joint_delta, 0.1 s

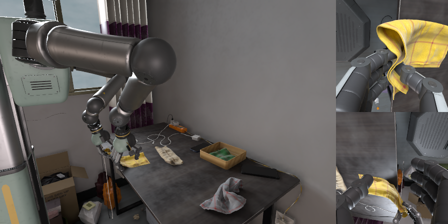R joints 79 50 -123 136 -41 -36 -32, 310 -129 864, 13 29 -95, -98 -11 -17, 60, tips 0 -39 145, 23 38 147, 0 38 147, -23 37 147. L joints 77 -1 -136 128 -75 -50 50, 260 91 813, 29 2 -96, 96 7 29, 0, tips 0 12 145, 23 2 145, 0 -6 149, -23 3 145. Torso joints 815. Base. Camera 147 -872 1255, 43 87 -23, 89 -45 -4

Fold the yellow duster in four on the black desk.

R500500500500500500500501t500500500i500500500m500500500r500500500 L517522522527515529478500t500492496i500500500m500509497r500500500 B500500500
